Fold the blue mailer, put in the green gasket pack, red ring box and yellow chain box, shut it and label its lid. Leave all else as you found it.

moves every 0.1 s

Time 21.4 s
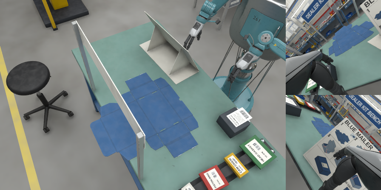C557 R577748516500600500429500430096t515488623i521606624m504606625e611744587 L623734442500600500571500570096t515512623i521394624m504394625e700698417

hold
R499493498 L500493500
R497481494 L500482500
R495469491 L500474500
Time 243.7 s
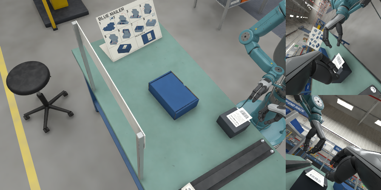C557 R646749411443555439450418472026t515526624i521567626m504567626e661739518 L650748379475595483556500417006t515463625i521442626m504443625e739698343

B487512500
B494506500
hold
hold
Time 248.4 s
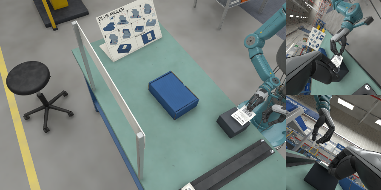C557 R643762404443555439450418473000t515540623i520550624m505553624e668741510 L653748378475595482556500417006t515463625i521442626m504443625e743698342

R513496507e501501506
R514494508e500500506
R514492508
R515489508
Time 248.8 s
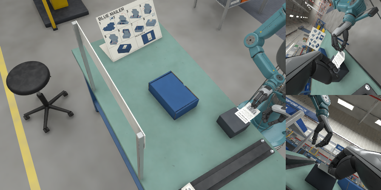C557 R650759408443555439450418472000t515540623i520550624m505552624e669741513 L653748378475595482556500417006t515463625i521442626m504443625e743698342

R512479506
R509469505
R502463503t503513495i500489495m500496498e491494503
R497462504500499500500e487492503
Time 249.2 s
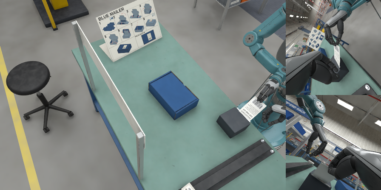C557 R653746409443556439450418472000t515540623i521550624m505552624e668740515 L653748378475595482556500417006t515463625i521442626m504443625e743698342

R488468510500497500500e482489512
R481477517500496501500e480485524
R475487522500495501500e480481532
R475495523500494500500e483481535
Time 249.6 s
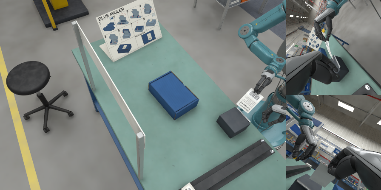C557 R645738417447556436452418468000t516540623i522550624m505552624e660734524 L653748378475595482556500417006t515463625i521442626m504443625e743698342

R484500515e490488523
R494500505
hold
hold
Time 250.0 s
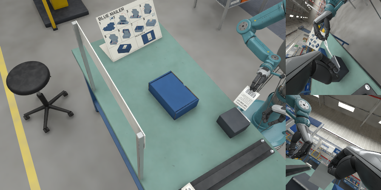C557 R642738419449556435452418468000t516540623i522550624m505552624e657731530 L653748378475595483556500417006t515463625i521442626m504443625e743698342

hold
hold
R500501500
R499501500
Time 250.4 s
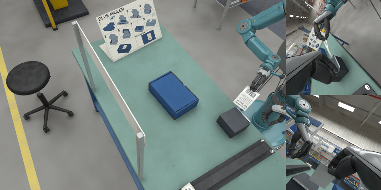C557 R642738420449556435452418468000t516540623i522550624m505552624e658731530 L653748378475595482556500417006t515463625i521442626m504443625e743698342

hold
hold
hold
B502498500
B507493500
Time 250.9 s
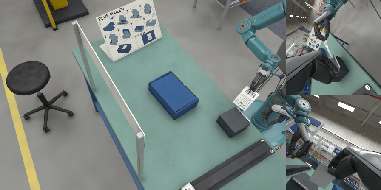C557 R642738420449556435453418468000t516540623i522550624m505552624e657731530 L653748378475595483556500417006t515463625i521442626m504443625e743698342

B513486500
Rm500497499 B519479500
B525473501
B531467501
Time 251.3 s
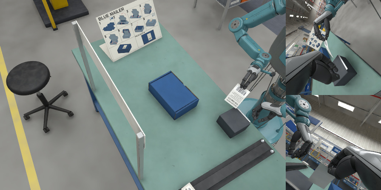C557 R628738424449556435453418468000t516540623i522550624m504552624e646731534 L639748382475595482557500418006t515463625i521443626m504443625e732698346

B536462500
B540457500
B542454501
B544453501
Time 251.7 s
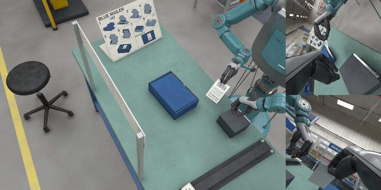C557 R606738431449556435453418468000t516540623i522550624m504552624e622731542 L617748390475595482557500418006t515463625i521443626m504443625e708698354

B545452501
B545451501
B544452501
B542455500
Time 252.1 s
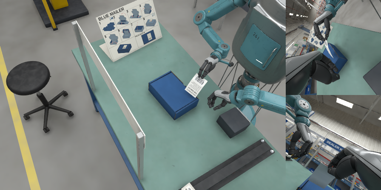C557 R578738441449556434453418467000t516540623i522550624m504552624e594731551 L590748399475595482557500418006t515463625i521443626m504443625e681698363

B539458500
B535462501
B531467501
B526473500
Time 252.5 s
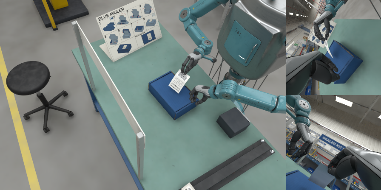C557 R554738449449556434453418467000t516540623i522550624m504552624e571731558 L565748407475595482557500418006t515463625i521443626m504443625e659698371

B520479500
B513486500
B506493500
hold
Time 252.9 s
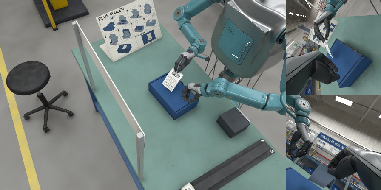C557 R547738451449556434453418467000t516540623i522550624m504552624e562731561 L558748409475595482557500418006t515463625i521443626m504443625e650698374

hold
Rt504514495
hold
hold
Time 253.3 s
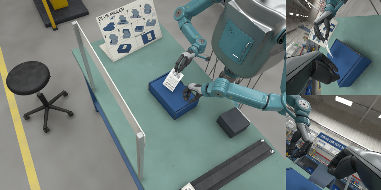C557 R548738451449556434453418467000t516540623i522550624m504552624e563731561 L559748409475595482557500418006t515463625i521443626m504443625e650698374

hold
R500500499 L500500500
R498502495500503500500 L497500501
R496504491500505500500 L495500502
R495505489500506500500 L494500502
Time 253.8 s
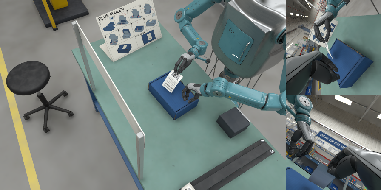C557 R547739449447556436451418469000t516540623i522550624m504552624e564733558 L558748410475595482557500418006t515463625i521443626m504443625e649698374

R495505489500506500500 L493500502
R495505489499506500500 L493499503
R496505490499506500500 L494499503
R497505491500505500500 L494500503
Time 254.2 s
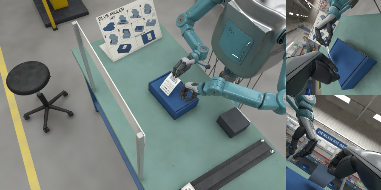C557 R544741444441555441449418475000t516540623i522550624m504552625e566736551 L555748411475595482557500418006t515463625i521443626m504443625e646698375

R498506493500504500500 L494500502
R498508496 L493500503
R500509499 L493499503
R504510503 L494499503
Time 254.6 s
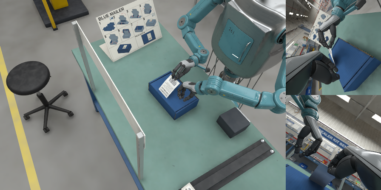C557 R544745443439555443448418476000t516540623i522550624m504552625e568737548 L552747412475595482557500418006t515463625i521443626m504443625e643698376

R508512506e503502504 L494500502
R509514506 L494500502
R508514506 L494500503
R508515505 L494500503
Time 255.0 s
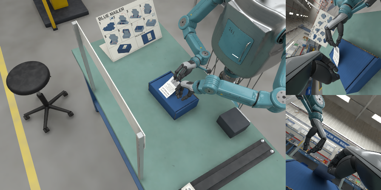C557 R547750445439555443448418476000t516540623i522550624m504552625e570739549 L549747413475595482557500418006t515463625i521443626m504443625e641699377

R507515505 L493500503
R506516504 L493500502
R505516504 L494500502
R504516503 L494499503
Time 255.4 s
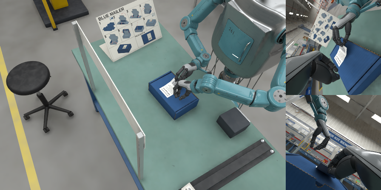C557 R550756447439555443448418476000t516540623i522550624m504552625e573740551 L547747414475595482557500418006t515463625i521443626m504443625e638699379

R504515502 L494499503
R503510501
L499500500
hold
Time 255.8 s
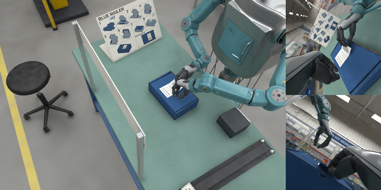C557 R551760447439555443448418476000t516540623i522550624m504552625e575741551 L545747415475595482557500418006t515463625i521443626m504443625e636699380

R500500500
L498501503
L490506515
L480512529
L476515536
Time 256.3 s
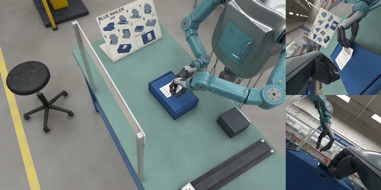C557 R551760447439555443448418476000t516540623i522550624m504552625e575741551 L541750421475595482557500418006t515463625i521443626m504443625e631701383

L476516536
L479517531
L484518525e482506519
L492518515
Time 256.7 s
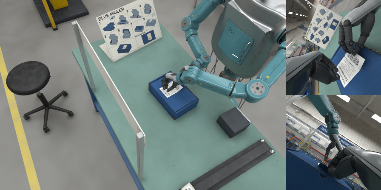C557 R551760447439555443448418476000t516540623i522550624m504552625e575742551 L533756433475595482557499418006t515463625i521443626m504443625e621704393

L498516505
L501511501
L500504500
hold
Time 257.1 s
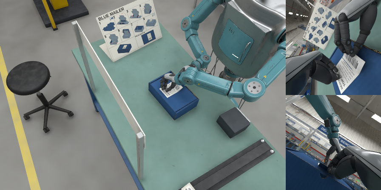C557 R551760447439555443448418476000t516540623i522550624m504552625e575742551 L532761436475595482557500418005t515463625i521444625m504443625e620706395

Li500499500
Rt502511496i498492496
Rt501504499i499497499m500499500 Li501498500
Rt500499500i500501500m500501500
Rt500499500i501502500m500502500
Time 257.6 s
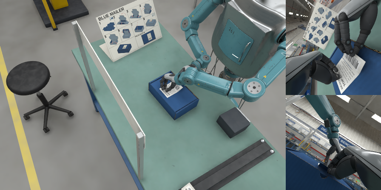C557 R551760447439555443448418476000t516538624i521551624m504553625e575742551 L532761436474595482557500418005t515463625i521443625m504443625e620706395

Rt500498500i501502500m500502500
Rt500498500i501503500m500503500 Li500498501
Rt500494500i501507500m500507500
Rt500491500i500509501m500508500
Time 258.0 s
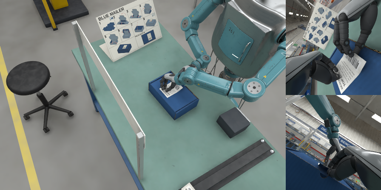C557 R550760447439555443448418476007t516535623i522556624m504558625e575742551 L532761436474595482557500418005t515463625i521444625m504443625e620706395

Rt500491500i499508501
Rt499490501i499505501 Li500497501
Rt499490502i499503501
Rt499490502
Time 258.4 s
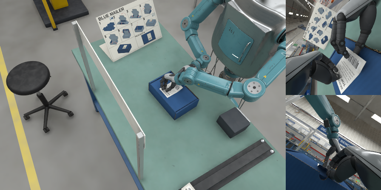C557 R550760447439555443448418476016t515531624i521563625m504563625e575741551 L532761436475595482557500418005t515463625i521443625m504443625e620706395

Rt499490501
Rt499490501
hold
Rt499490502 L501502500
Rt499490502 L505498502i500496501
Rt499489502 L509495505500500500500
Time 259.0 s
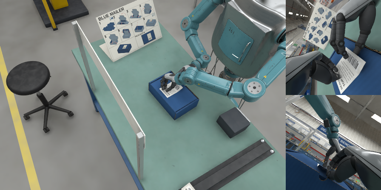C557 R550760447439555443448418476017t515530624i521563626m504563625e575742551 L533761437475595482557500418006t515463625i521442626m504443625e621706395

L512495508i500499500
L514499510i500502500
L511504507i500503499
Rt499488502 L506507504
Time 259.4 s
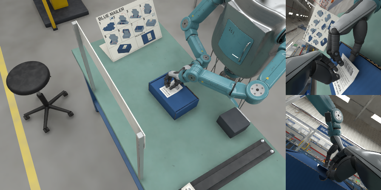C557 R550759447439555443448418476018t515530624i521563626m504563625e575742551 L538760440474595482557500418006t515463625i521442626m504443625e624707392

L502505502
R502504501
R506502504t499487501e500499502
R512501508501500499500e501500505
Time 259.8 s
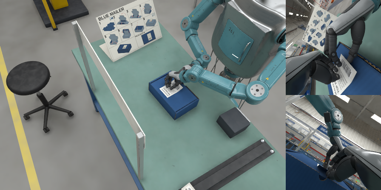C557 R551759448439555443448418477018t515530624i521563626m504563625e574741551 L538761440474595483557500418005t515463625i521444625m504443625e624707392

R516499511 Li500499501
R517499512
R518498513
R519497513t499491501 Li501498501
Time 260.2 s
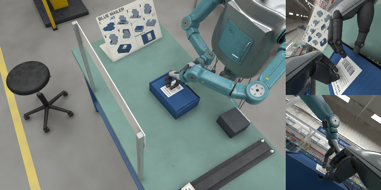C557 R557758452439555443448418476022t515526625i521563626m504563625e576742555 L538761440474595483557500418005t515463625i521444625m504443625e624707392

R514498509 L500502499
Rt500495501 Li501497501
Rt500498501 Li500497501
Rt500499501 Li500497501
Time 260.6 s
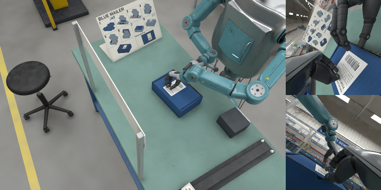C557 R561757454439555443448418476025t515523625i521563626m504563625e578743557 L538761440474595483557500418005t515463625i521444625m504443625e624707392

Rt499500500 Li500496501
R501500502501499499500t500505500i500497500m500498501
R504496512504493495500t500509499i500494500m500496501
R508492522508486491500t501510499m500496500e478479535 L501502500i500496501
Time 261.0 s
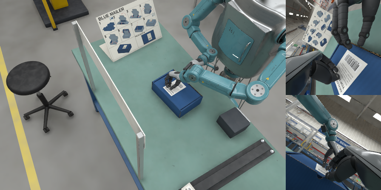C557 R562757456444559442446421472019t515527625i521561626m504561626e576741560 L538761440474595483557501418005t515463625i521444625m504443625e624707392

R508493523510482488500t500509499i500496500m500495500 L507498502500498500500i500496501
R505497517511482488500t500506500 L514495506500496500500
R504501512511482488500t501509497i500493498m500496499 L518494510i500499500
R504504510510482488500t500502500i500499500m500499500 L520497514i500502499
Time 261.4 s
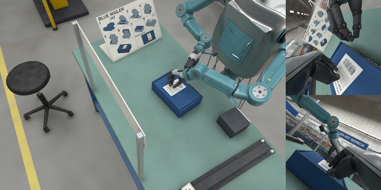C557 R566756464471576441445437446004t515537624i521556625m504556625e566729574 L543759443475595482560500420007t515463625i521440626m504443625e627708390

R503507509510482488500 L521500516
R503510508510482488500 L520501516
R502515505509485489500 L515505512i500501500
R501521501507489491500 L510508507
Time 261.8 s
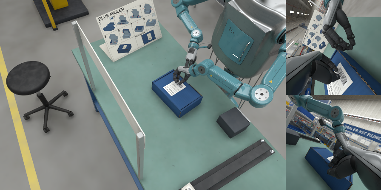C557 R568761468498586449452455425004t515537625i521556626m504556626e558718579 L551760449475595482560500420006t515463625i521442625m504443625e630710390

R500526497504494495500e495499493 L505506503
R499526494 L502501501
R498521492 L501493500
R496515489 L501485497
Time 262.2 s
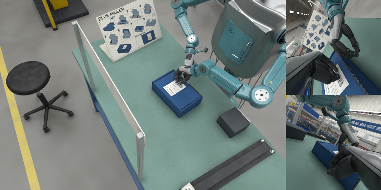C557 R568771466505588452454459421004t515537625i521556626m504556626e558720576 L553760450475595482560500420006t515463625i521443625m504443625e630711389

R495510488 L506481489e505486488
R495505489 L512481480
R496502493 L516483474
L517484472
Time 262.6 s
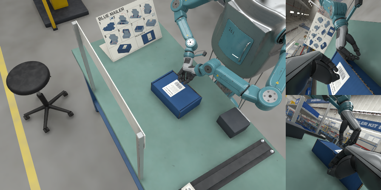C557 R566774461505588452454459421004t515537625i521556626m504556625e557722572 L557753442475595482560500420006t515463625i521443625m504443625e635705383

L517484472
Rm499501500 L516485474
Rm499502500 L510491484
L503497494
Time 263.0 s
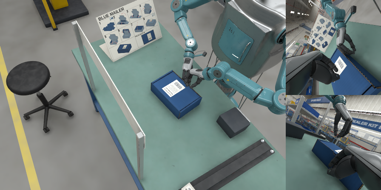C557 R566774461505587452454459421004t515537625i521556626m504556625e557722572 L563747433475595482560501420006t515463625i521443625m504443625e644701376

Rm500502500
hold
R499500499 L501499497500500499500t500503500i500498500m500498500
R495500496 L506495483501500498500t500508500i500492500m500492500
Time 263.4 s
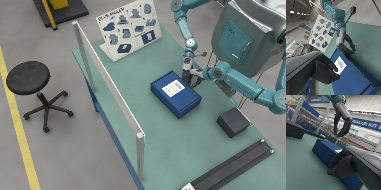C557 R566774461504588452454459421004t515537625i521556626m504556625e557722572 L563747432475595482560500420006t515463625i521443625m504443625e645700376

R489500492 L512490468502500497500t500514500i500487500m500487500
R486500489 L516488460503500496500t500515500i500485500m500486500
R485500487 L516487459503500496500i500490500m500490500
R484500487 L515487460503500496500
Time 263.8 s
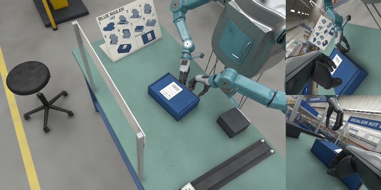C557 R561774457505588452454459421004t515537625i521556626m504557625e556721568 L570742417480597485560500420036t515479625i521427625m504427625e655695371

R484500488 L515488460503500496500
R484500488e492493487 L516488459503500496500
R486499490m500500501 L515488462502500496500
R499494499m500499500 L509493476
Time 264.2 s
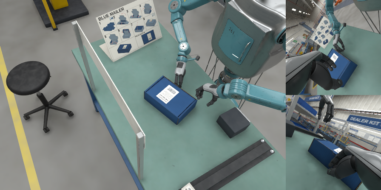C557 R554774453505588452454459421004t515537625i521556626m504557625e553719563 L576737400485598489560500420040t515481625i521426625m504426625e665690369

R511486508
R510475508
R504466504
R502462500
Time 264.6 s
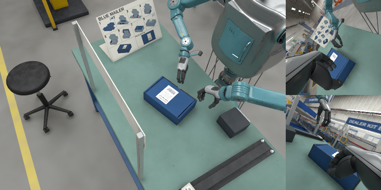C557 R557766455504587452454459421004t515537625i521556626m504556625e550714566 L577736398486598489560500420040t515481625i521426625m504426625e665690369

R501465500 L500500500
R501478500e491484499
R500492500e495491499
R499499500e499497500 L500500500501500500500
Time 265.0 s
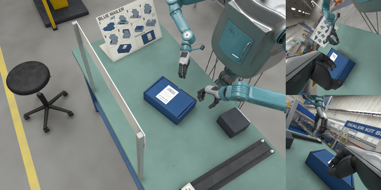C557 R558754455504588452454459421004t515537625i521556626m504556625e547708566 L577736398486598489560500420040t515481625i521426625m504426625e665690369

Re500500501
hold
hold
hold
R500499499
